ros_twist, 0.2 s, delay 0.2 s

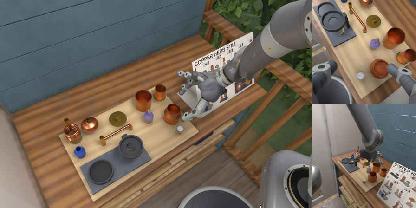R 465 -217 245, 53 20 -82, 38 -93 1, 95, tips 0 -64 176, 30 125 157, 0 55 178, -30 125 157. Base. Camera 424 313 940, 16 -56 -81, -92 -38 7

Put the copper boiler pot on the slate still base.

twist: {linear: {x: 0.032, y: -0.047, z: -0.048}, angular: {x: 0.00, y: 0.00, z: 0.00}}
gripper: {position: 0.079}
thumb: {thumb_x: 0.000, thumb_y: -0.006, thumb_z: 0.000}
index: {index_x: 0.000, index_y: -0.010, index_z: 0.010}
middle: {middle_x: 0.000, middle_y: -0.039, middle_z: -0.005}
ring: {ring_x: 0.000, ring_y: -0.010, ring_z: 0.010}
cmd_vel: {linear: {x: 0.000, y: 0.000}, angular: {z: 0.00}}
